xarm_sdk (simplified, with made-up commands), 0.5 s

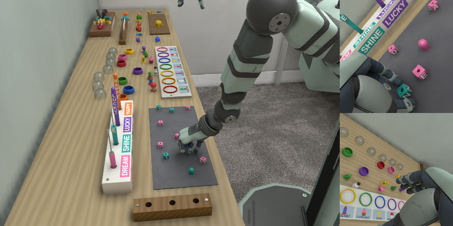R 546 -265 330, 0 0 -100, 97 -26 0, 81, tips 13 -10 103, 18 89 104, 3 90 105, -11 90 102. L 459 250 14, 2 -14 -99, -99 -15 0, 16, tips 13 -20 105, 12 -59 106, 6 -36 62, -9 -34 55. Base. Camera 361 940 600, 19 -82 -54, -98 -22 -1
right.set_servo_cartesian([546.3, -265.2, 330.3, -180.0, 0.1, 75.0])
right.set_gripper_position(850)
right.move_thumb(12.5, -10.3, 103.3)
right.move_index(17.8, 89.0, 104.3)
right.move_middle(3.3, 89.6, 105.3)
right.move_ring(-10.6, 89.9, 102.2)
left.set_servo_cartesian([459.0, 250.2, 13.9, 179.8, -8.2, -81.2])
left.set_gripper_position(165)
left.move_thumb(12.6, -19.6, 104.6)
left.move_index(12.4, -59.2, 105.6)
left.move_middle(5.5, -36.5, 62.3)
left.move_ring(-8.6, -33.8, 55.1)
base.move(0.0, 0.0, 0.0)

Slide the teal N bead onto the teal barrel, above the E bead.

right.set_servo_cartesian([545.9, -265.1, 330.6, -180.0, 0.1, 75.0])
left.set_servo_cartesian([458.8, 250.0, 13.5, 179.8, -8.3, -81.2])
left.set_gripper_position(69)
left.move_thumb(12.6, -24.7, 104.6)
left.move_index(13.0, -50.9, 105.7)
left.move_middle(4.7, -36.8, 62.6)
left.move_ring(-8.6, -34.1, 54.9)
base.move(0.1, -0.1, 0.0)
